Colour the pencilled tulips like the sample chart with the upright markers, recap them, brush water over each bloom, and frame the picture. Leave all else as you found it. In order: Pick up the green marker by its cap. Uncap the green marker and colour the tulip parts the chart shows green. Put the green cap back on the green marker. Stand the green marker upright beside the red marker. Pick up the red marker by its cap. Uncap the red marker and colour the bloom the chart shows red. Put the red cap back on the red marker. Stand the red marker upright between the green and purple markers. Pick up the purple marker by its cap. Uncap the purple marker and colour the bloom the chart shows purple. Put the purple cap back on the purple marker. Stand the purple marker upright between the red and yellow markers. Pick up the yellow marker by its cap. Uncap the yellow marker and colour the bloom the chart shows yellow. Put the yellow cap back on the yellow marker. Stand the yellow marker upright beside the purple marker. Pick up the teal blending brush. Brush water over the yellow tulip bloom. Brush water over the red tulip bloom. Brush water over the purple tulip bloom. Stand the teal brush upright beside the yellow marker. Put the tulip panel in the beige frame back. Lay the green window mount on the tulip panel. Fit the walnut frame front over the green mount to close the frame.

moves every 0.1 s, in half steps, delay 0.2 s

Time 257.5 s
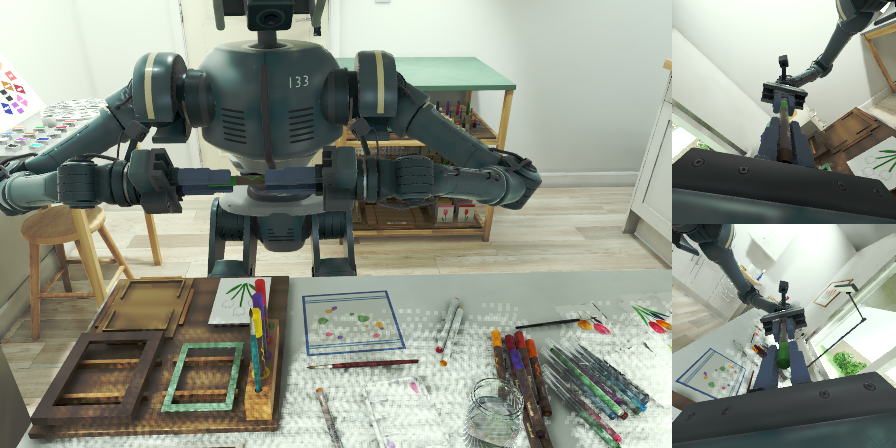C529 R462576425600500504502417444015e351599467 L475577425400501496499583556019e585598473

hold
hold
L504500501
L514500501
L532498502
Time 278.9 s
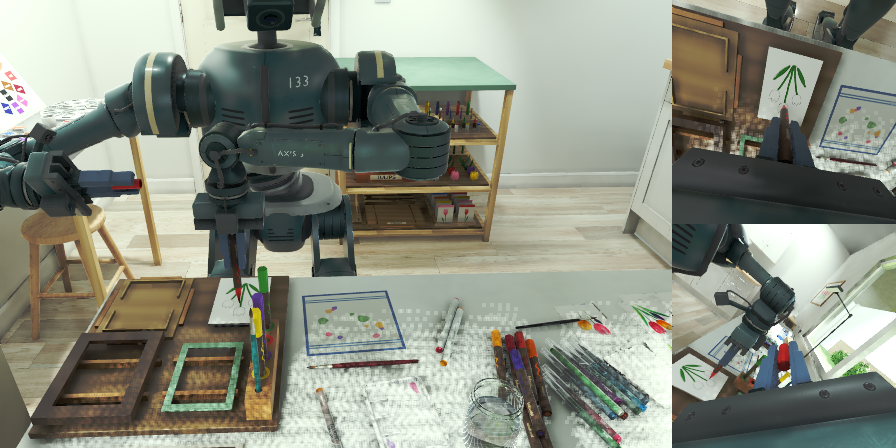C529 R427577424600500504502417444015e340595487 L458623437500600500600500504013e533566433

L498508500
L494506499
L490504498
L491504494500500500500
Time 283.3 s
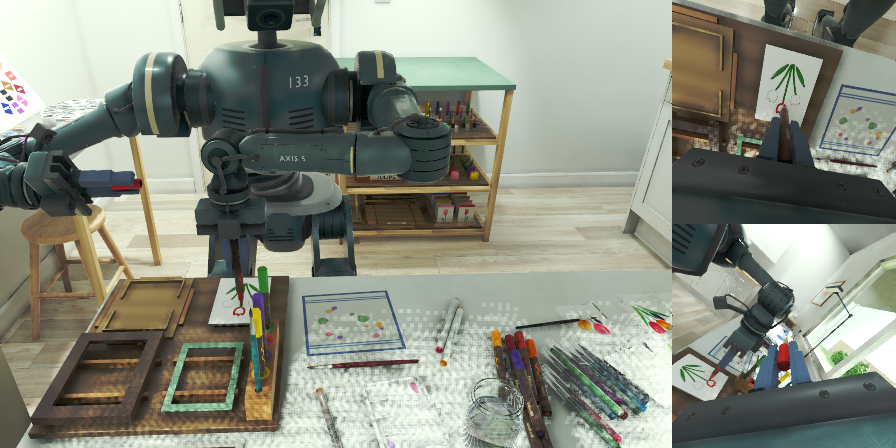C529 R427577424600500504502417444015e340595487 L458625437500600500600500504013e533567433

hold
hold
L495504495
L494504489
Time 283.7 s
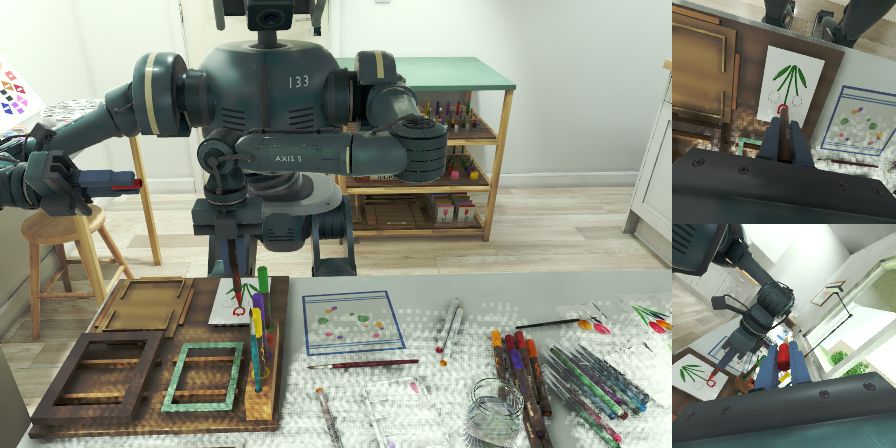C529 R427577424600500504502417444015e340595487 L457625437501600500600499504013e532568433

L493504486
L495504485
L497504483
L502504482
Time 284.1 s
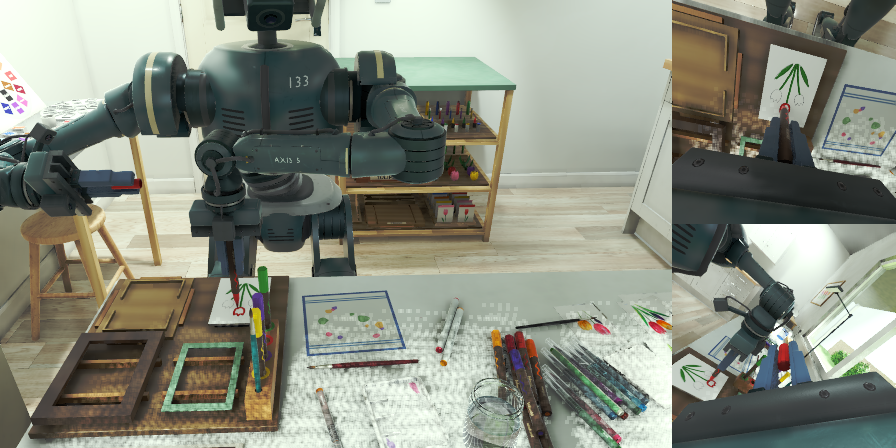C529 R427577424600500504502417444015e340595487 L456625435500600501600499504013e531568433

L505504487
L509502494
L513502496e510492500
L513502498
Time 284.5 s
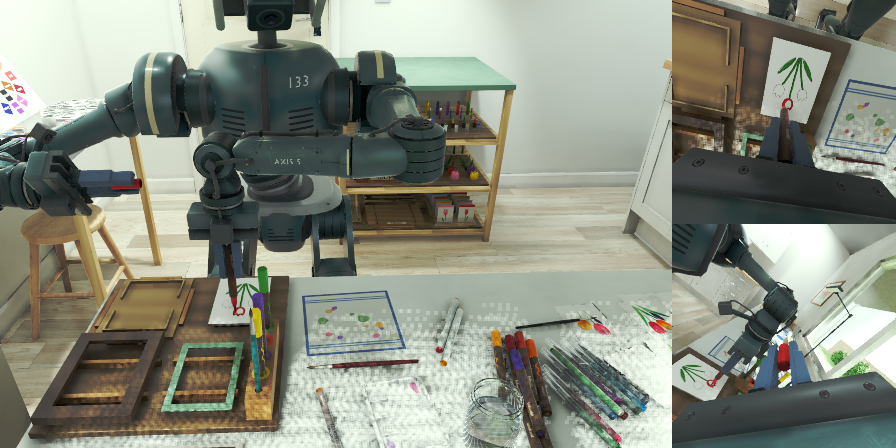C529 R427577424600500504502417444015e340595487 L456625433500600501600500504013e532568433

L512502500
L511502504
L509502508
L502502509
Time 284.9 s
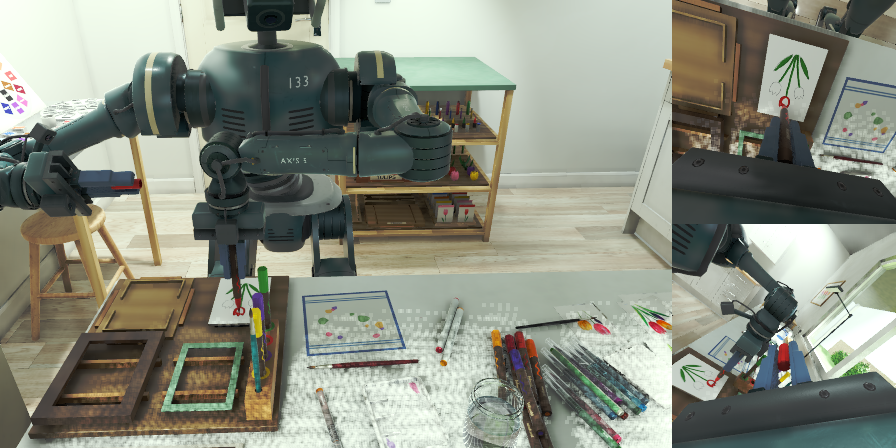C529 R427577424600500504502417444015e340595487 L458625433499600500600501504013e534567433

L500502512
L497502516
L493502515
L488502508
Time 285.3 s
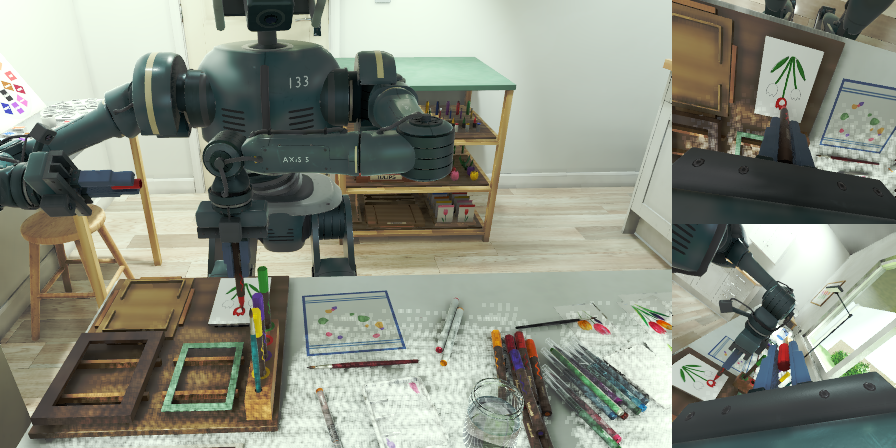C529 R427577424600500504502417444015e340595487 L459625434500600499600500504013e534567434

L489502502
L491504496
L492504490
L493504484
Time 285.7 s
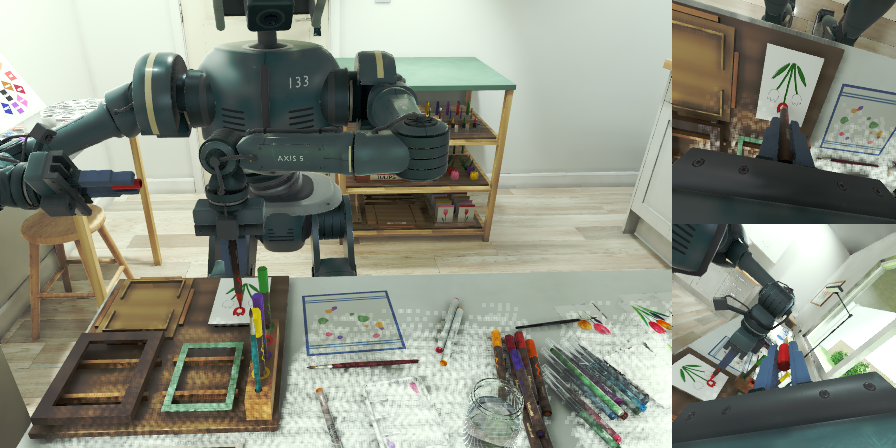C529 R427577424600500504502417444015e340595487 L458625436501600500600499504013e532567433

L497504485
L502504488
L508502491
L513502496
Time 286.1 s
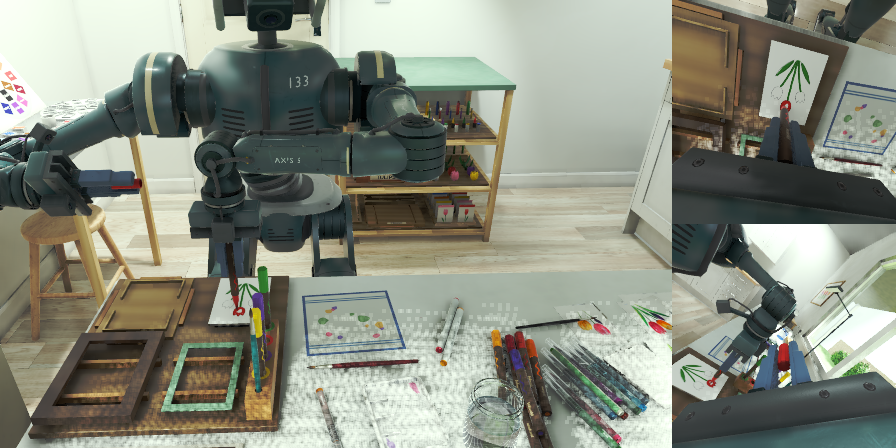C529 R427577424600500504502417444015e340595487 L456625434500600501600500504013e531567433

L512502500
L509502506
L502502509
L498502512
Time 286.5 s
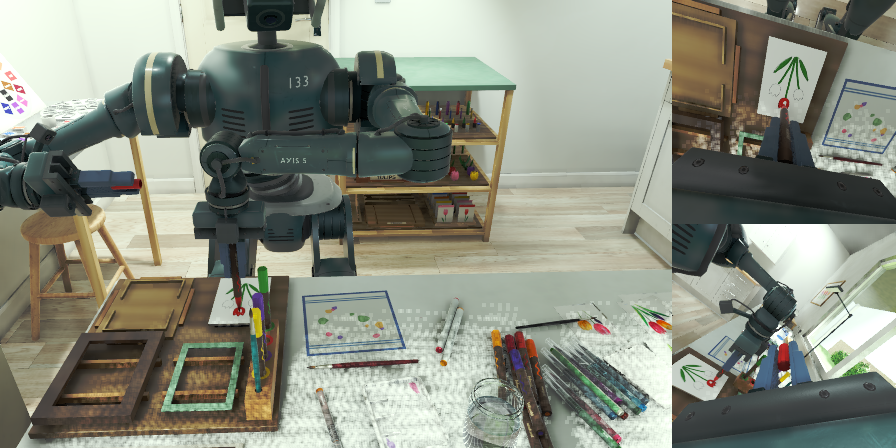C529 R427577424600500504502417444015e340595487 L458625433499600500600501504013e534567433

L494502511
L491502506
L492504498
L496504491
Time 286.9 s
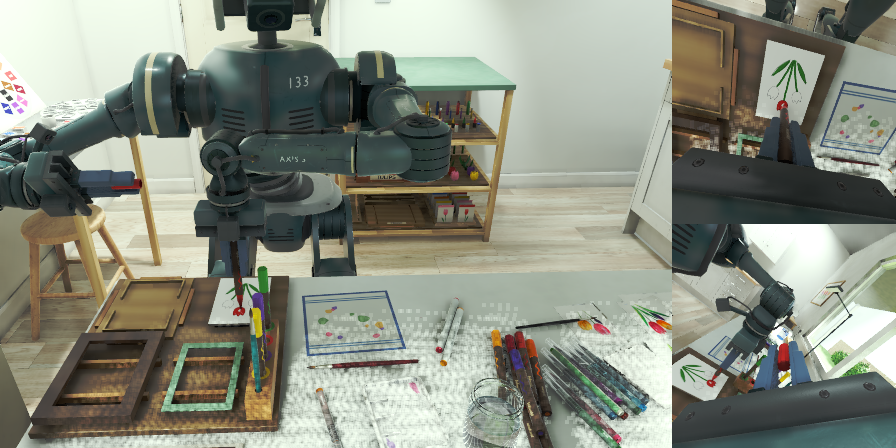C529 R427577424600500504502417444015e340595487 L458625435500600499600500504013e533567433

L500504488
L504504489
L505502497
L505502503
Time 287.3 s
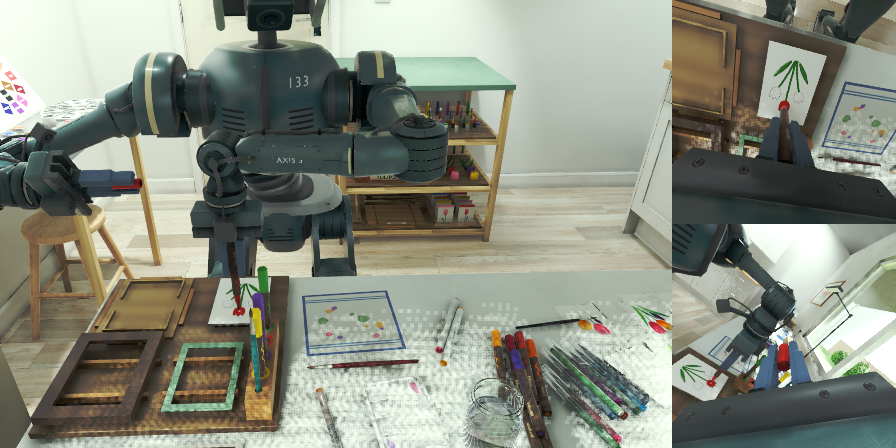C529 R427577424600500504502417444015e340595487 L457625434500600501600500504013e532567433

L501502506
L495502505
hold
L496502499
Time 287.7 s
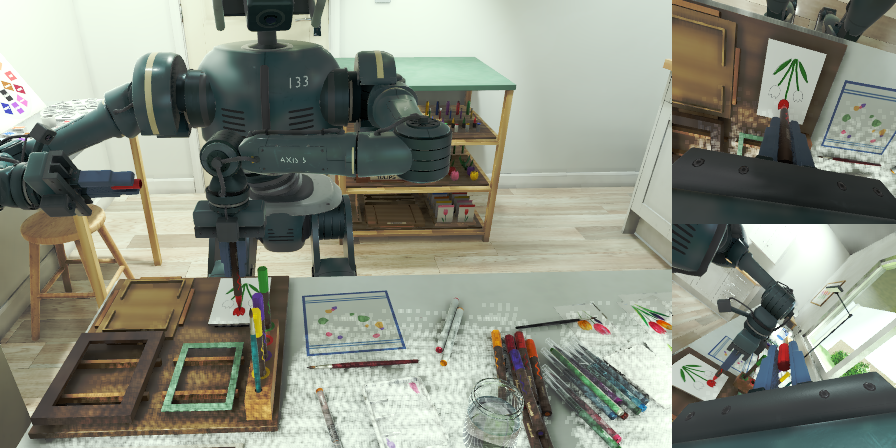C529 R427577424600500504502417444015e340595487 L458625434500600499600500504013e533567433

L498498498
L500492500
hold
hold
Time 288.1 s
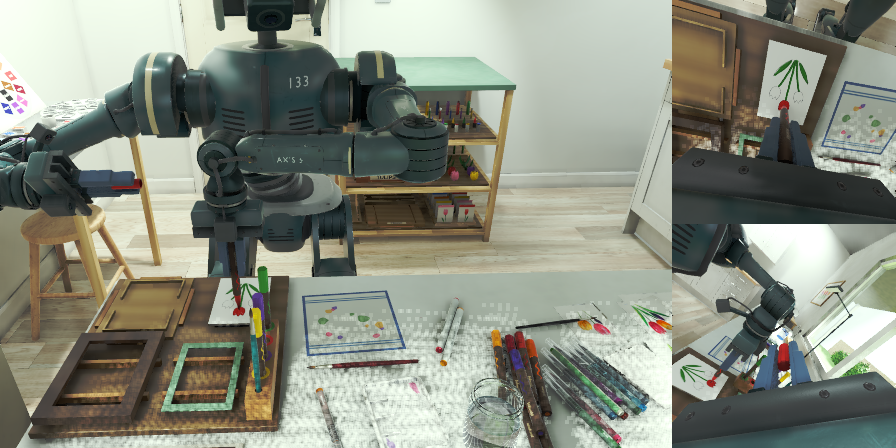C529 R427577424600500504502417444015e340595487 L457625434500600500600500504013e532567433

L500498500
hold
hold
hold
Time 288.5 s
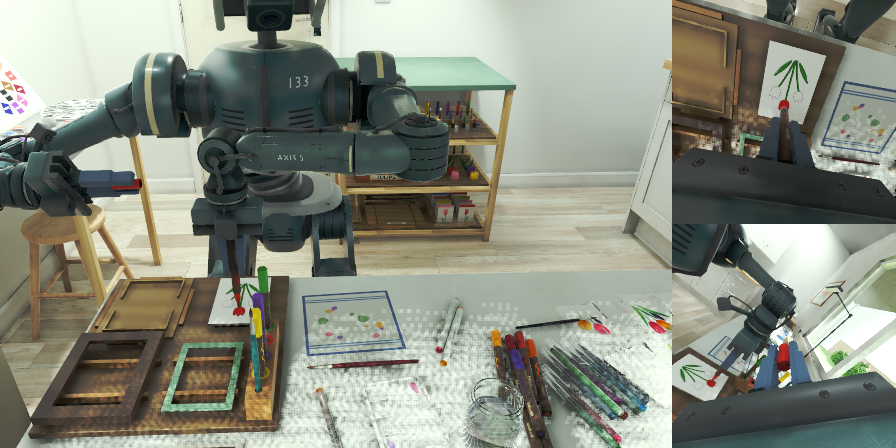C529 R427577424600500504502417444015e340595487 L457624435500600500600500504013e533567433

L500488500
L500472500502498502500
L504456499504496513500
L509448496507492526500e557488509
L514448493511488539500e582508517
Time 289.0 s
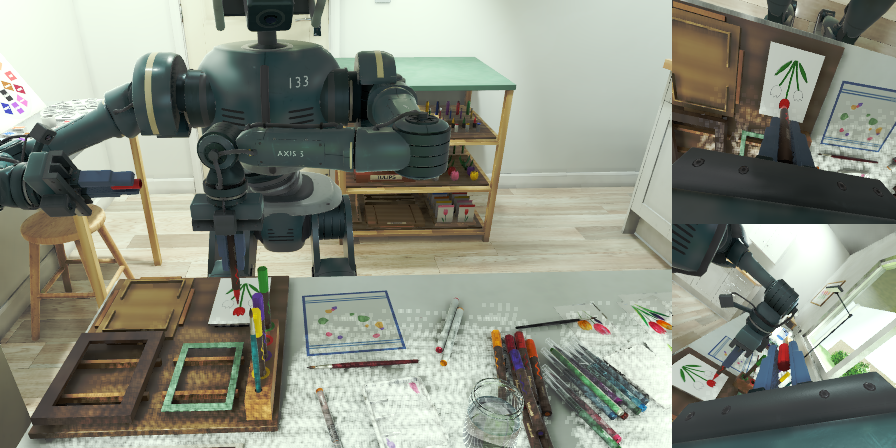C529 R427577424600500504502417444015e340595487 L457621435499600500600501504013e533566433

L516454491513486547500e595526525
L518460491514486550500e595542533
L516458491514486552500e592546541
L516456489514484552500
